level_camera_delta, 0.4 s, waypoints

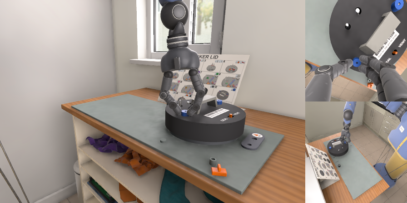R 95 175 544, 13 99 -4, 95 -14 -28, 16, tips 0 -21 177, 15 18 178, -15 18 179. Base. Camera 278, 0 27 96, 100 1 0

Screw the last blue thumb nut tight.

R503501501506591508484t500509497i500494498m500493498 B500500500
